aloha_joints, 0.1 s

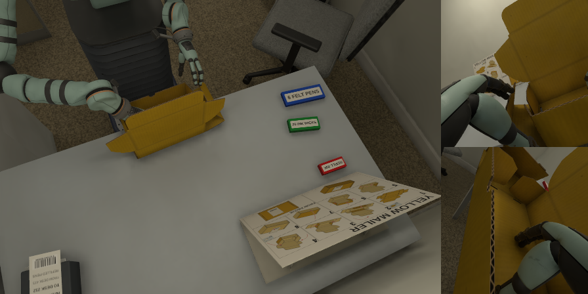R joints 48 37 -53 101 68 -65 24, 470 -39 814, 2 2 -100, 55 84 3, 81, tips 13 -5 103, 18 89 104, 4 87 106. L joints -14 3 -23 139 -7 -59 56, 391 139 886, 55 -25 -80, -83 -29 -48, 81, tips 12 10 103, 18 -90 104, 3 -90 105. Torso joints 244. Base. Camera 958 -45 1760, -32 20 -93, 39 92 6
[-0.249, 0.051, -0.406, 2.418, -0.129, -1.036, 0.977, 1.00, 0.012, 0.010, 0.103, 0.018, -0.090, 0.104, 0.003, -0.090, 0.105, 0.831, 0.650, -0.922, 1.766, 1.187, -1.139, 0.410, 1.00, 0.013, -0.005, 0.103, 0.018, 0.089, 0.104, 0.004, 0.087, 0.106, 0.244, 0.000, 0.000, 0.000]

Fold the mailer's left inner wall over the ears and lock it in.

[-0.181, 0.048, -0.432, 2.360, -0.211, -1.061, 1.075, 1.00, 0.012, 0.010, 0.104, 0.018, -0.089, 0.104, 0.004, -0.090, 0.105, 0.840, 0.636, -0.942, 1.727, 1.208, -1.158, 0.405, 0.99, 0.013, -0.006, 0.103, 0.017, 0.089, 0.104, 0.004, 0.083, 0.108, 0.244, 0.000, 0.000, 0.000]
